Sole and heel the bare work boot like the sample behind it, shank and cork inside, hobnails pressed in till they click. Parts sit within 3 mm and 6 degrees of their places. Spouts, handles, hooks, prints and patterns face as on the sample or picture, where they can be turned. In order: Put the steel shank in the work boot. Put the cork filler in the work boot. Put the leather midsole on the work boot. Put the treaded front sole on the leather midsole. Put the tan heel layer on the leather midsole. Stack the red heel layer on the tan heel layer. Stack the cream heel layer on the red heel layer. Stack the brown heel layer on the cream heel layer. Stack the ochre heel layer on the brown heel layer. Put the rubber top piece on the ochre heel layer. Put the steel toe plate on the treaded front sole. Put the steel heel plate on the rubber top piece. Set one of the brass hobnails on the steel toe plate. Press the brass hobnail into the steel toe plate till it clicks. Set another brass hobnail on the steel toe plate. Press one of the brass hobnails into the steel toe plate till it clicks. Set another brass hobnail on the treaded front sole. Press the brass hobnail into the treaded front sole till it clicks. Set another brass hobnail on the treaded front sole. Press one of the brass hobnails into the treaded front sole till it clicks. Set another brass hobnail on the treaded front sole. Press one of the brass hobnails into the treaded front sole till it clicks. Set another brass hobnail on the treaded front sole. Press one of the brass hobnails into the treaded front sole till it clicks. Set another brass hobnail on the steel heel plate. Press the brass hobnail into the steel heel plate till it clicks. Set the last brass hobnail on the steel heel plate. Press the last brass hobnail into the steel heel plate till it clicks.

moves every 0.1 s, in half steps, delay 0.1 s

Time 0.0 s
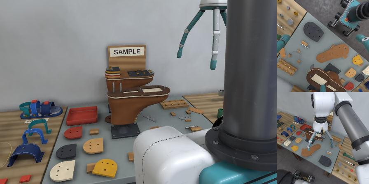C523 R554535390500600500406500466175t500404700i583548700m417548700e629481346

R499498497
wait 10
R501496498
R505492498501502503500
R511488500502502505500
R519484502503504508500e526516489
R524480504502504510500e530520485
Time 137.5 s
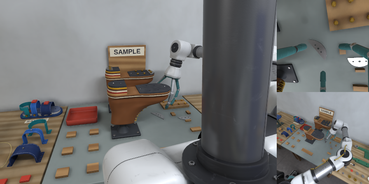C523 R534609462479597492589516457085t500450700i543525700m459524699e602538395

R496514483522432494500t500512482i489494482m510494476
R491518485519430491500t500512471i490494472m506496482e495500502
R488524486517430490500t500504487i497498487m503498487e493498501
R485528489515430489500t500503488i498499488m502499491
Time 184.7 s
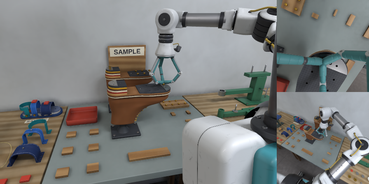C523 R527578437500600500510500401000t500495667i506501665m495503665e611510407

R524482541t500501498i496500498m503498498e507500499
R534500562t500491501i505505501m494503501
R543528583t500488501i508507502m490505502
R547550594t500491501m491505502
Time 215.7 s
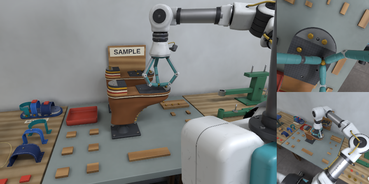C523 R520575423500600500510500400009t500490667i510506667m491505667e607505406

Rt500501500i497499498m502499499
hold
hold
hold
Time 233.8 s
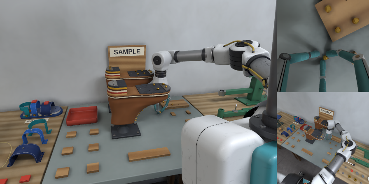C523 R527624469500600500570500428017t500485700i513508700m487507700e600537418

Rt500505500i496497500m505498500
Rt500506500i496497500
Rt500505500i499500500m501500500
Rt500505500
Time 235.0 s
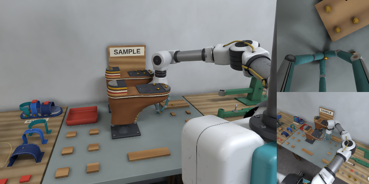C523 R527624469500600500570500428005t500496699i510505700m490505700e600537418

R499484497
R502472496503502499500
R507462499507504499500
R517456501514510497500
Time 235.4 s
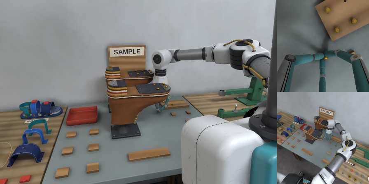C523 R527622469500600500570500428005t500496699i510505700m490505700e600536418

R526454505520518498500
R538456508529526497500
R545458511538530499500e553452479
R551464513541534500500e557450474
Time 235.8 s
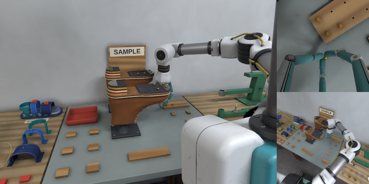C523 R532615471502599513561509422005t500496699i510505700m490505700e606530416

R553472514543534501500
R553480514544536504500
R553488514544534504500
R552492516545534506500
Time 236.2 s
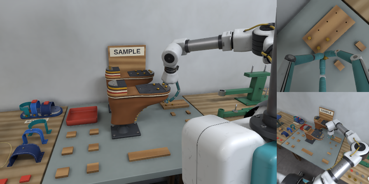C523 R542610475506593537545530416005t500496699i510505700m490505700e615522411

R552496516546532509500
R552502516547532512500
R552506516546530513500e542524494
R552510516546528515500e542538498
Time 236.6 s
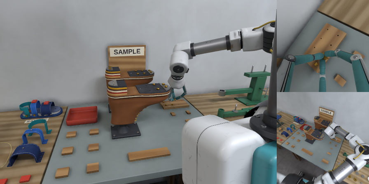C523 R551609480510580559527555421005t500496699i510505700m490505700e622519408

R554516517547526518500e539540499
R553518518549526519500
R551522518548524520500t500501499i492498497m508498497
R546526515544520519500
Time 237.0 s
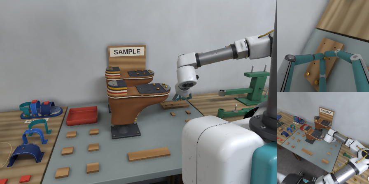C523 R561611484513563576509576436005t500496699i510505700m490505700e628524408

R541528515538516518500
R533522510531512513500t500502500
R521514507522508509500
R510508502513504506500
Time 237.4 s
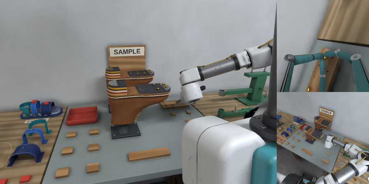C523 R568615488515547587495588453005t500496699i510505700m490505700e631531409

hold
R501498498
hold
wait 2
R499498497
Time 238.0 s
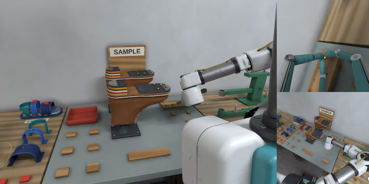C523 R569615488515544588493590456005t500496699i510505700m490505700e631533409

R499502497502500501500
R499506497
R500510496e497506503
R498510495e494504504
hold
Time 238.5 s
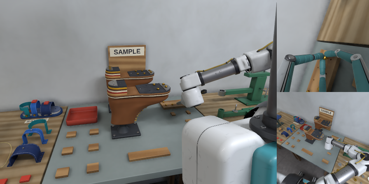C523 R569616488515544589493590457005t500496699i510505700m490505700e631534409

R499502497t500501500
R499504497
R499506497
R499510497
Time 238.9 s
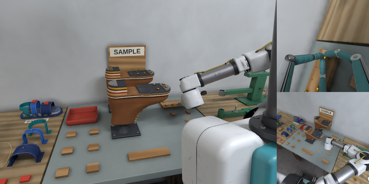C523 R569618488515544589493590457005t500496699i510505700m490505700e630534410

R499508497
R499506497
hold
hold
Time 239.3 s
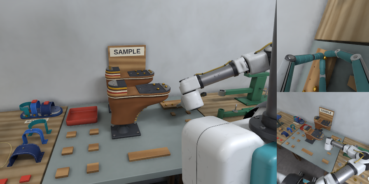C523 R569620488515544589493590457005t500496699i510505700m490505700e630535410

Rt500502499
hold
Ri493498498m507499498
Rt500501500i497499499m503500499
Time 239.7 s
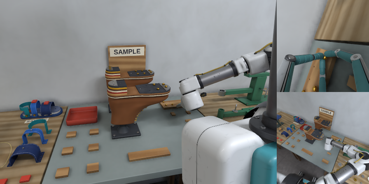C523 R569620488515544589493590457005t500496699i510505699m490504700e630535410

Rt500499500i500501500m499500500
Rt500499500i501501500m499501500
Rt500498500i502501500m499501500
Rt500497500i502502500m498502500
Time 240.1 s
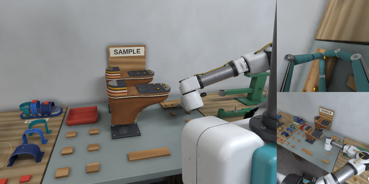C523 R569620488515544589493590457007t500494699i511504700m488504700e630535410

Rt500495500i504504500m496504500
Rt500490500i508507500m492507500
Rt500491500i509508500m492508500
Ri508508501m492508501
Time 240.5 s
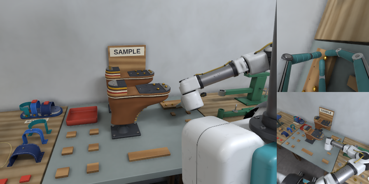C523 R569620488515543589493590457016t500488699i514506699m486506699e630535410

Ri506508501m494508501
Ri503507502m495508502
Rm495508502
Ri501507501m495509502
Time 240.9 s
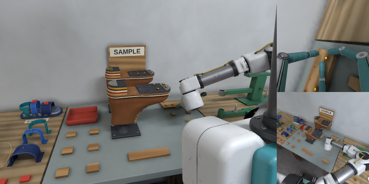C523 R569619488515543589493590457027t500482699i520509699m482508698e630535410

Ri501507501m495509502
hold
Ri500507502m495509503
Rm495510503
Ri499507502
R497502492i499507501
R494500482m496510502
R494496469i499507500m496510502
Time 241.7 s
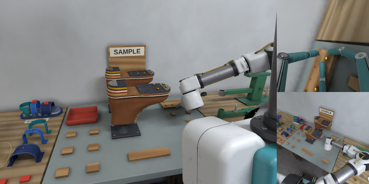C523 R569619488515543589492590458028t500482699i520510700m481509699e630535410

R491492459i498507500m497510502
R493484460m498510501
R494464473i499504500e510480491
R497450486i499497500m500506501e512474488
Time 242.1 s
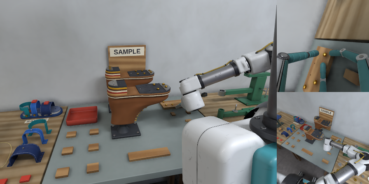C523 R568618483515544589493590457031t500482699i518516700m479513701e630535410

R498456495i498493500m501500500
R500476496m504492498
Ri499496499m505491498
Rm504493499
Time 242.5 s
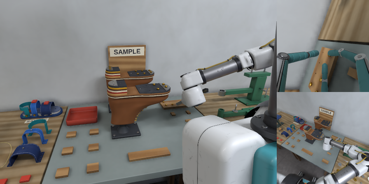C523 R567612481515544589493590457029t500482699i516511700m480516701e631531408

hold
hold
hold
R498494490
R498488484
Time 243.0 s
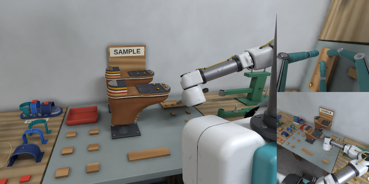C523 R567612481515544589493590457023t500482699i516509699m484509700e632531408

R505474489
R512464498
R515462506
R514468508
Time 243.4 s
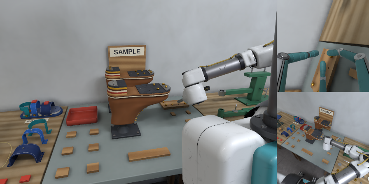C523 R569608480515544589493590457023t500482699i516509699m484509700e633530407

R508480506
hold
hold
hold
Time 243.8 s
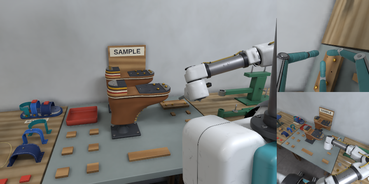C523 R570605482515544589493590457023t500482699i516509699m484509700e636529405

Rt500499500
Rt500488503i510506503m490506503
Rt500463506i531518506m468518506
Rt500441503i552530503m448530503
Rt500442496i552531496m448530496
R499496497t500464494i534520494m467519493
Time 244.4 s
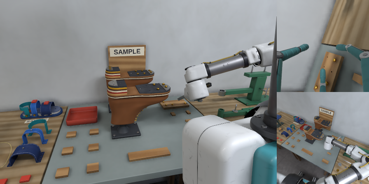C523 R570605482515544589493590457104t500440705i550528706m450529706e636529405

hold
Rt500496499
hold
Rt500503500i498499500m503498500
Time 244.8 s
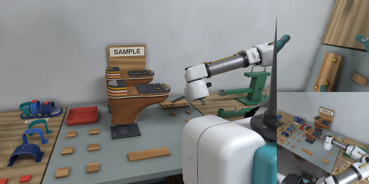C523 R570605482515544589493590457175t500404699i583548700m417548699e636529405

R498498499497500501500t500509500i493496500m508495500
R498496499493500501500t500512500i490494500m511494500
R499496502487500501500t500512500i491494500m511494500
R501496503482500501500t500512500i491495499m511494500e509488493
R499496506478500501500t500512500i491495499m511494500
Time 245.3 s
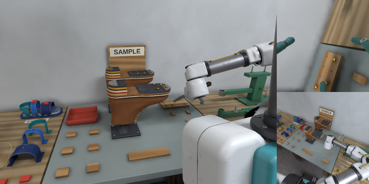C523 R570605482515547587492588454151t500418700i572542700m430540699e637528404

R499496508475498502500t500511500i490495500m511494500
R499496508471498503500t500512500i489494500m511494500
R499496508468498504500t500512500i489493500m511494500
R498496510466498503500t500512500i490494500m511494500
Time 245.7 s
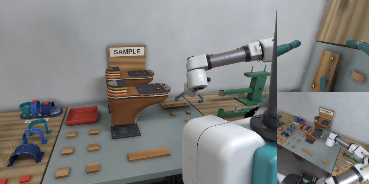C523 R570606483514559580492581442119t500434700i559535699m444532699e639526403

R496498509466496503500t500512500i489494500m511494500
R498502510465496505500t500512500i489494500m510494500
R498502510465496505500t500512498i490494500m510494493
R499504513465496505500t500512486i490494492m510494483
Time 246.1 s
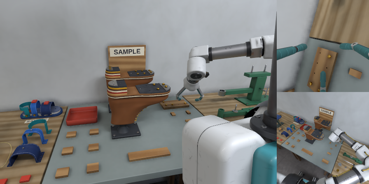C523 R570607484512573567492568427086t500451700i545526699m459524699e640526402

R497504512466496503500t500512476i490494483m510494473
R499508513466496503500t500512473i490494473m509494477
R497510512466496503500t500511484i490494478m509495488e478510517
R497512512467496506500t500510493i491495487m508495496
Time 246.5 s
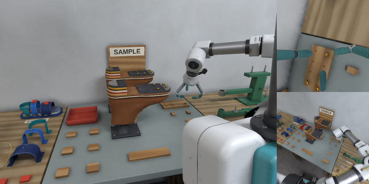C523 R570609485509586551492551415050t500469674i529517680m474515671e638527404

R497514512467496506500i492495496m505497499
R499516513467496506500t500505499i495497499m505497499
R499520513465496505500t500505500i496497500m504498500
R499522513468496504500t500501500i499500500m501500500
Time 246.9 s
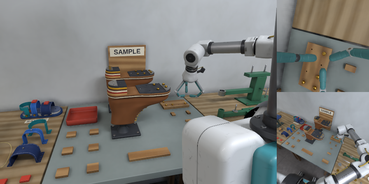C523 R569612487505594533493533406028t500479667i518510667m482510667e634529407

R499524513468494504500t500502499i496498499m503498499
R498524510470494504500t500502500i498499500m501499500
R499526508472496505500t500501500i499499499m502499499
R499524508474496504500t500502500i498499499m502499499
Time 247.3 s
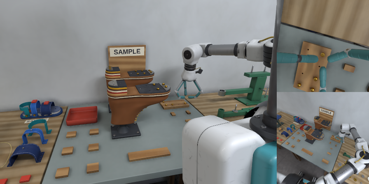C523 R569617488502599514495514401021t500483667i515509667m486508667e627534411

R499524506480498502500t500501500i499499500m501499500
R498522504488498502500t500502500i498499500m502499500
R500522500t500499501i501500501m499501501
R499512497
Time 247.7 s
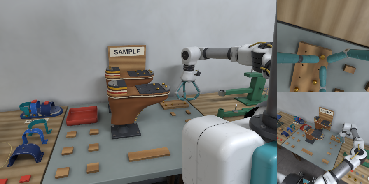C523 R569622489500600501497501400017t500485667i513508666m487507667e620539414

R499506497500500500500
hold
hold
hold
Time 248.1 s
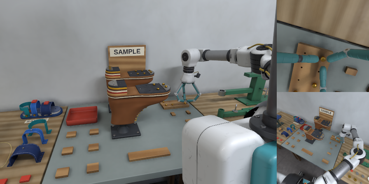C523 R569624489500600500497500400019t500484668i514508667m486508667e619540415

hold
hold
R500496496
R500494496
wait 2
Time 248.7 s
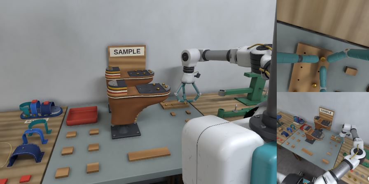C523 R569624489500600500497500400019t500484668i514508667m486508667e620540415

hold
R499510497
R499520497
R499526497
R499518497
